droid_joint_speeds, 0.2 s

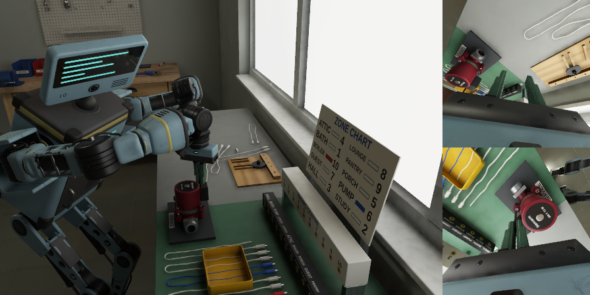R joints 135 12 -91 74 -78 95 153, 565 -35 180, -1 0 -100, -100 2 1, 4. L joints 120 56 -64 128 90 -96 46, 453 216 201, 31 -15 -94, 42 91 0, 40. Torso joints 347. Base. Camera 992 -971 737, -32 86 -40, 94 34 -4

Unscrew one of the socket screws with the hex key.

[-0.05, 0.04, -0.03, 0.11, -0.03, -0.06, 0.06, 1.00, 0.00, 0.00, 0.00, 0.00, 0.00, 0.00, 0.00, 0.63, 0.000, 0.000, 0.000, 0.00]
